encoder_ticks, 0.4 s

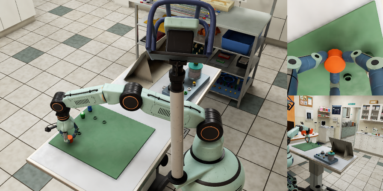R joints -54 60 42 -7 74 81, 395 557 45, 1 -1 -100, 90 -43 1, 30, tips 0 -23 146, 19 11 146, -21 11 146. Torso joints 282. Base. Camera -721 733 1225, 67 -37 -64, -49 -87 0
1433,2734,2523,1971,2887,2973,30,0,-23,146,19,11,146,-21,11,146,282,0,0,2048

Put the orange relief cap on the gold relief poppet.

1465,2571,2772,1969,2798,2940,15,0,-12,142,4,3,139,-7,4,140,282,0,0,2048
